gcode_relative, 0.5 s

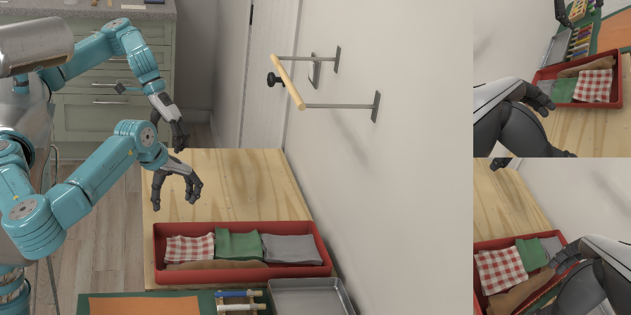R 467 -278 222, 0 0 -100, 90 43 0, 70, tips 15 4 124, 21 89 126, 4 89 125. L 466 18 223, 0 0 -100, -70 72 0, 70, tips 15 -5 124, 21 -89 125, 4 -89 125. Base. Camera 358 -1572 1019, 17 87 -46, 99 -15 8

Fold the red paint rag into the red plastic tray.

T1 G91 G1 X-0.5 Y-0.3 Z0.6 A0.0 B0.0 C-0.5 S69.6
T2 G91 G1 X-0.4 Y2.3 Z0.4 A0.0 B0.0 C0.3 S69.9
